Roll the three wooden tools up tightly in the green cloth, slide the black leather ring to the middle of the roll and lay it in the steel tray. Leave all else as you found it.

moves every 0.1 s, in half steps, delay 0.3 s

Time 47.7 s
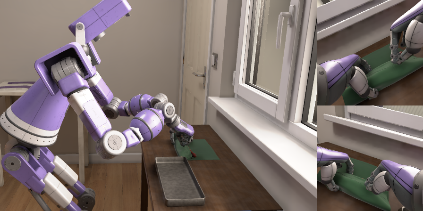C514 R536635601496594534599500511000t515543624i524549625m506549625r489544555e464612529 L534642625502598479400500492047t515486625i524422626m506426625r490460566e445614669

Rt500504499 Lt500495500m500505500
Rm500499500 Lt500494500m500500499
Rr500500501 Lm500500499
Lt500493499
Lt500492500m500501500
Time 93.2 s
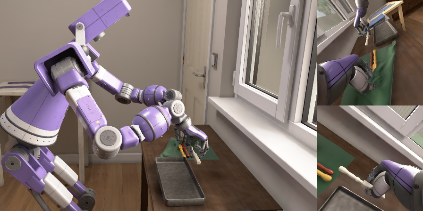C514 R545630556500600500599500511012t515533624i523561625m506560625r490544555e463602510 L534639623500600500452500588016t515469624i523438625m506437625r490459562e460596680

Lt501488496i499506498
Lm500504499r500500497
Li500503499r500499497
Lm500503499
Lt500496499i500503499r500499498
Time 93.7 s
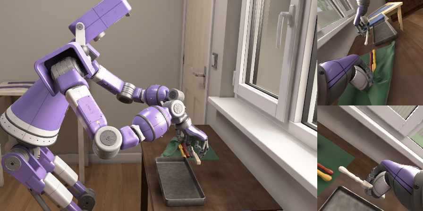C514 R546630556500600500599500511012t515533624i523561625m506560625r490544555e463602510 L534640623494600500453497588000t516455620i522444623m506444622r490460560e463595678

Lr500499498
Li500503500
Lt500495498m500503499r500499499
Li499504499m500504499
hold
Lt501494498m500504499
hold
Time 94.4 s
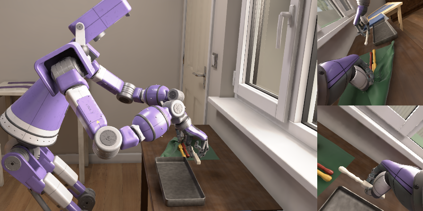C514 R545630556500600500599500511012t515533624i523561625m506560625r490544555e463602510 L534639623494600501453497588000t516454620i523445624m506445623r490457556e463595678

Li500503499
L500492502
L498484502m500504498
L498476502i499504499
L498476500
L500484500t500493498
Lm500505498
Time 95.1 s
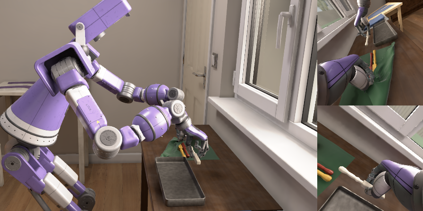C514 R546630556500600500599500511012t515533624i523561625m506560625r490544555e463602510 L534637623494600501453496588000t516454621i523446624m506446623r490457556e463594679

hold
Li499506498
Lt501492497m499506498
hold
L494496504500494500500
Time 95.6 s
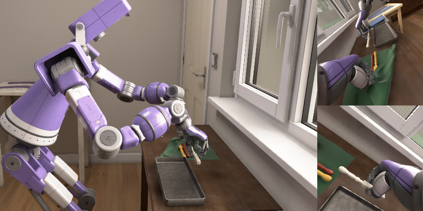C514 R546630556500600500599500511012t515533624i523561625m506560625r490544555e463602510 L534635623494600501453497588000t516454621i523446624m506446624r490457556e463594680

L482486511500486496500i499506498
L473478517500478494500
L465474521500472492500
L461480521500468494500
L455492522502466496500
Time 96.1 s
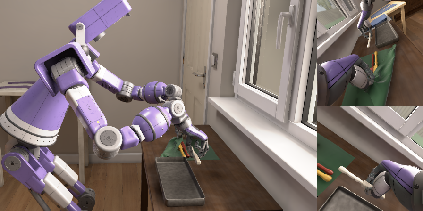C514 R546630555500600500599500511012t515533624i523561625m506560625r490544555e463602510 L531633624496600500447497585000t516454622i523446624m505447624r490457556e461594682

L453504522502468498500
L455512522500470500500
L457518520500470500500m500505498e453506526
L461522517500470500500
Rt502512496i499492497 L466524513500472500500
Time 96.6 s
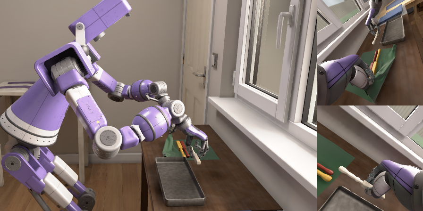C514 R545630556500600500599500511012t515533624i523561625m506560625r490544555e463602510 L520631631500600500423500564000t516454622i523447625m505447624r490457556e446597694

L468528509500474500500t500491496m500505497
L474528507500478500500
L478526507500480500500
L484520505500484500500
L492508502
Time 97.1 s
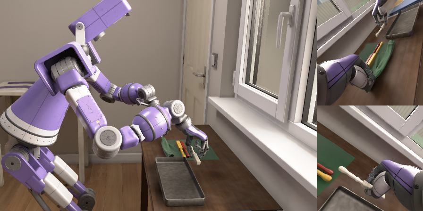C514 R545630555500600500599500511012t515532624i523560625m506560625r490544555e463602510 L511637634500600500410500544000t516454622i523446625m505448624r490457556e436601697

L498502500
hold
hold
R497500518
R493502538
R488504564
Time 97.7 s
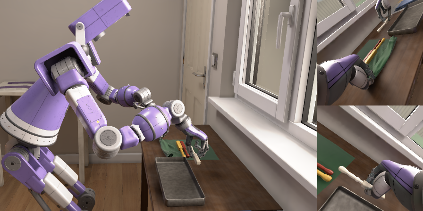C514 R546630556500600500599500511012t515532624i523560625m506560625r490544555e463602510 L509640635500600500407500537000t516454622i523446625m505448624r490457556e433602696

R485504579500498500500
R483504589
R483504593
R483504595500498500500
R483506593
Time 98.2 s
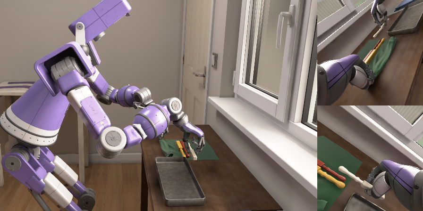C514 R543631572500600500599500512012t515532624i523560625m506560625r490544555e467606520 L509640635500600500407500537000t516454622i523446625m505448624r490457556e433602696

R483506593
R483504593e516504563
R483504589500498498500
R485506581
R488514562500498500500
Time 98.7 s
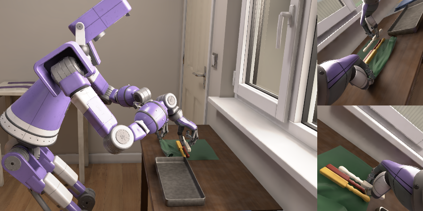C514 R539632597499600500599501513012t515532624i523560625m506560625r490544555e471608537 L509640635500600500407500537000t516454622i523446625m505448624r490457556e433602696

R493522536
R499524518
R498522506
R500514500
R500506500
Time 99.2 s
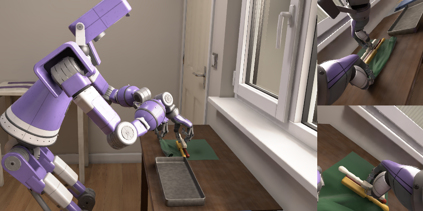C514 R536636611500600500599500514012t515532624i523560625m506560625r490544555e471609547 L509640635500600500407500537000t516454622i523446625m505448624r490457556e433602696

hold
hold
R500502500
hold
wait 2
Rt500507498i500497499m500497499
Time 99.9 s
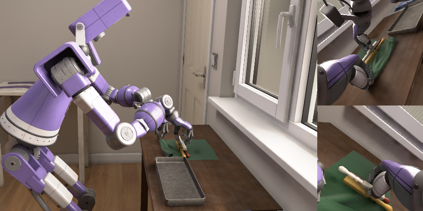C514 R536638611500600500599500514012t515532624i523560625m506560625r490544555e471610547 L509640635500600500407500537000t516454622i523446625m505448624r490457556e433602696

Rt500501500i500499500m500499500
R500498500t500499500i500501500m500501500
Rt500498500i500502500m500502500
Rt500498500i500502500m500503500
Rt500498500i500503500m500503500
Rt500495500i500506500m500507500r500498504
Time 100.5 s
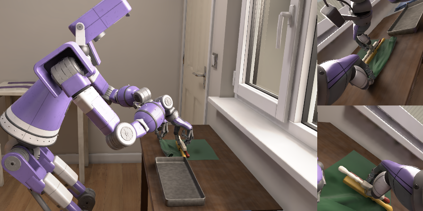C514 R536638611500600500599500514015t515531624i524561625m507561625r490544555e471610547 L509640635500600500407500537000t516454622i523446625m505448624r490457556e433602696

Rr500499505
Rr500499505
Ri500502500r500499506
hold
R500498500r500499504
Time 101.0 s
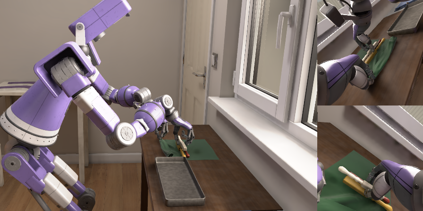C514 R536638611500600500599500514026t515526624i524567625m507567625r490542558e471610547 L509640635500600500407500537000t516454622i523446625m505448624r490457556e433602696

R500488500r500499502
R500472500r500499502
R492466490
R475468473500502500500
R460480455
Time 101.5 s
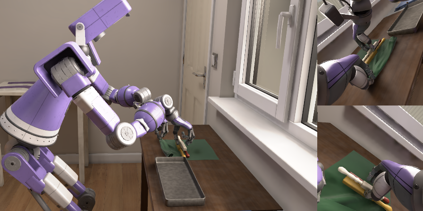C514 R536637611500600500599500514029t515525624i524569625m507569625r490541565e471610547 L509640635500600500407500537000t516454622i523446625m505448624r490457556e433602696

R452496446500502500500e474514445
R450506442500502500500
R448510442500502502500
R454508450500502502500
R467506463
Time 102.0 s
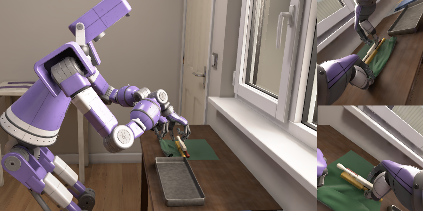C514 R529631603501600500599499513029t515525624i524569625m507569625r490540566e468611540 L509640635500600500407500537000t516454622i523446625m505448624r490457556e433602696

R479504477498502500500
R492502490
hold
hold
R498514504 L502500498500494500500
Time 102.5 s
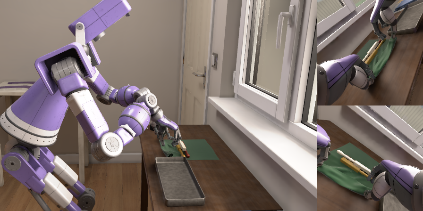C514 R518632591501600500599499511029t515525624i524569625m507569625r490540566e460614528 L509640635500600500407500537000t516454622i523446625m505448624r490457556e433602696

R496526506 L504500496500490500500
R494530506 L504500494500490500500
R494530506 L504500494500492500500
R496528504
R498524502
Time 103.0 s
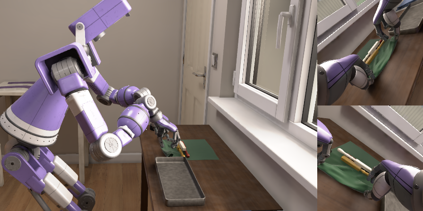C514 R518636592500600500599500511029t515525624i524569625m507569625r490540566e458615528 L509640634500600500406500533000t516454622i523446625m505448624r490457556e433604695

R500522500
R500520500
hold
hold
R500500500
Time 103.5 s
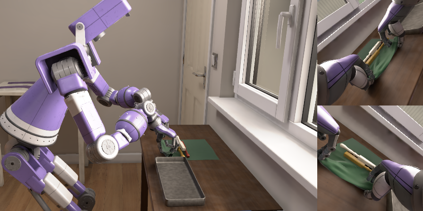C514 R517642593500600500599500511029t515525624i524569625m507569625r490540566e455617528 L509640634500600500405500530000t516454622i523446625m505448624r490457556e434604694

hold
Rt500503500i500499500m500497500
R498500498t500505500i500496500m500495500
R494500498t500505500m500495500
R492500498t500505500i500496500m500495500
R492500500t500504500i500496500m500495500
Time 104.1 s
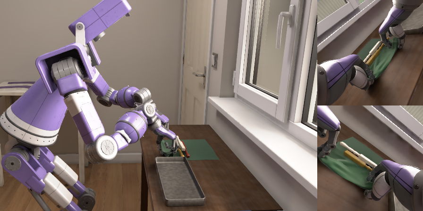C514 R517644593500600500599500511025t515527624i524567625m507567625r490540566e455617528 L509640634500600500405500531000t516454622i523446625m505448624r490457556e434604694

R492500500t500504500m500495500
R492500498t500504500i500496500m500495500
R492500498t500504500i500496500m500495500
R492500498t500504500i500496500m500495500
R492500500t500504500i500496500m500494500e500498494
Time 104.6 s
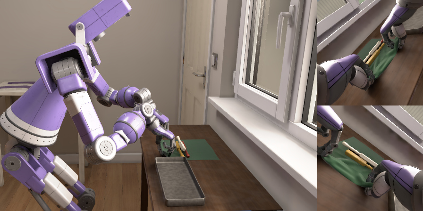C514 R515643593500600500599500511013t515533624i524562625m507560625r490540566e454617527 L509640634500600500405500531000t516454622i523446625m505448624r490457556e434604694

R492502500t500505500i500496500m500494500
Rt500505500i500496500m500494500
R498498498t500505500i500496500m500494499 L500498500
R504486500t500507499i500495500 L504486500500496500500
R510472502t500508499i500495500 L510474498500494500500
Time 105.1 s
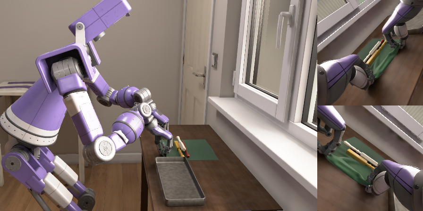C514 R513644592500600500599500511000t515539625i524556625m507552626r490540566e453617526 L509640634500600500405500531000t516454622i523446625m505448624r490457556e434604694

R516458503t500503499i500495500m499497499 L516464497
R520454503t500504498i499495499m499496498 L520464499500498502500
R526454503500500502500t500511496m498492496r500500499 L526464501500498504500
R532456503500500504500t501518494i497494497m498489495r500500497 L528468503502498506500
R538460505500500508500t502523492i497492497m498488494 L534470503502500506500
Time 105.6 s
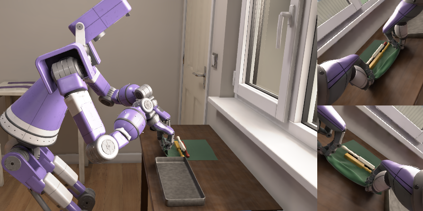C514 R515637593500600500599500511000t515539626i525551626m507551627r490540566e456616528 L512634633500600500404500528000t516454622i523446625m505448624r490457556e437604693

R540466505498500510500i497492496r500500497 L536474503502500508500
R538476505498500510500r500500497 L536478505502500508500
R534482505498500506500r500500497 L530484503502500506500
R520490503500500504500r500500497 L518492501
Rr500500497
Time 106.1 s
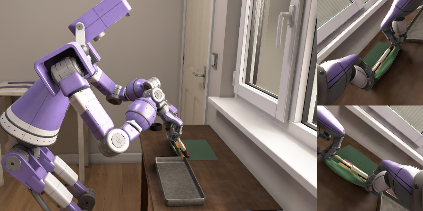C514 R525626594493600499599507511000t515541625i524552626m502548626r490540562e467610534 L521626634493600502404493527000t516454622i523446625m505448624r490457556e449600689

hold
Rr500501497
hold
R502502500 L502500502500500502500
R518500501498500504500r500501499 L518498503502500506500
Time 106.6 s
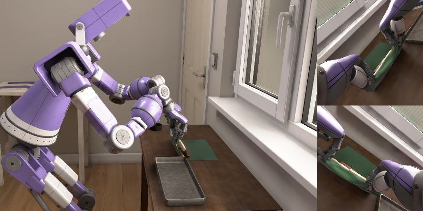C514 R528625594492600499599508511000t515542625i524553626m502548626r490541557e470609536 L523625634492600502404492527000t516454622i523446625m505448624r490457556e451599688

R534500505498500510500r500502499e529478515 L538498505502500510500
R548504506498500514500 L554504504504500514500
R554510506499500516500 L560512504505500516500
R550518506499500516500 L554520504505500516500
R546524506498500514500e531468521 L548528504505500516500
R536530505499500516500e530466511 L538534505505500516500
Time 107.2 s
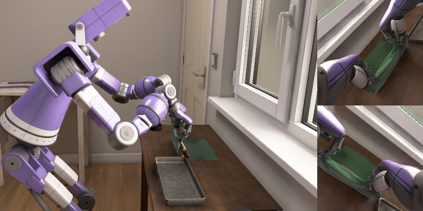C514 R534626595485599498598515511000t515542625i524553626m502548626r490543556e474606539 L530625635485599504405485527000t516454622i523446625m505448624r490457556e457596684

R528532503499500518500e530464509 L528536501505500516500
R516534501499500518500e524470509 L516536499505498516500
R508530500499500516500e516480509 L508532500504498514500
R502518500 L502522500502500508500
R500506500
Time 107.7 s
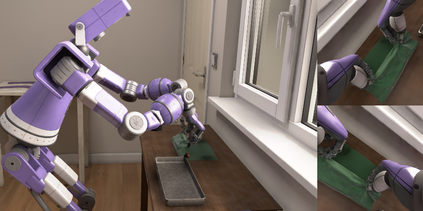C514 R544633596468595497594532511000t515542625i524553626m502548626r490543556e484595545 L541633636469595509409468526000t516454622i523446625m505448624r490457556e469591672

hold
hold
R502502500 L502500500
R504502500t501510496i499496498m504498497r500499502 L504500500t500499499i499501499m500499499r500501502
R506500502t501493499i500509500m504511499r500499505 L506500500t499513502i501490501m501489501r500502506
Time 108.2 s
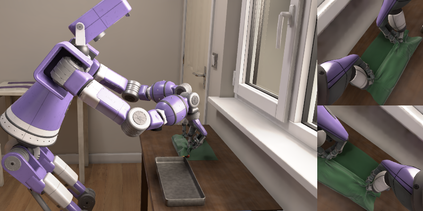C514 R545636596463593496592537510000t515542625i524553626m502548626r490543556e485594545 L541637636464593510411463525000t516454621i523446625m505448624r490457556e471591670

R508498502t500481500i500516500m503521499r500497509 L508500502t499523503i501487501m501482502r500503507
R508500502t499478500i499516500m501521499r500498508 L508500502t499523503i500484501m501482502r500502507
R510500502i500512499 L508500502i500490500m500490500r500500505
R510500502t500494500m500505500r500500502 L510500502t500506500m500497500
R510498500 L512500502
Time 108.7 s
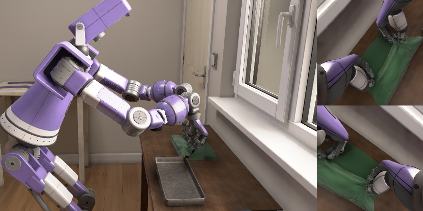C514 R546636596463593496592537510006t516538624i524560626m506558625r490541560e485594546 L542637636464593510411463525010t516464623i524439625m506438625r490459561e471590670

R512488498500500490500 L510490502500494492500
R516478495501500480500 L510482502497490484500
R524478493503500472500 L514478504495484478500
R538484495505500468500 L520480505495480474500
R556498498505500468500 L530488505497476474500
